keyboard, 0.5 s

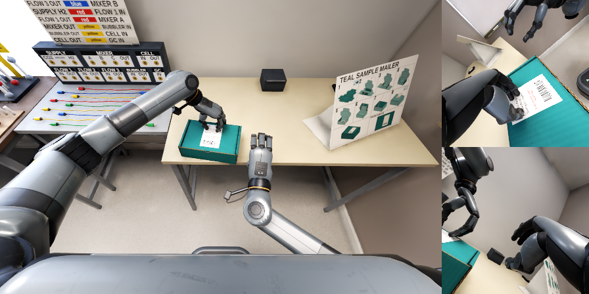R 117 483 343, 13 47 87, 8 -88 47, 41, tips 17 18 123, 26 75 125, 6 76 125, -15 76 121. L -36 535 470, -1 100 1, -100 -1 8, 27, tips 15 -24 123, 25 -68 124, 6 -68 124, -15 -69 121. Base. Head 0 55. Camera 1484, 0 82 57, 100 0 0

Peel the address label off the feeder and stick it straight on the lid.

R> x1 L> a2 s11
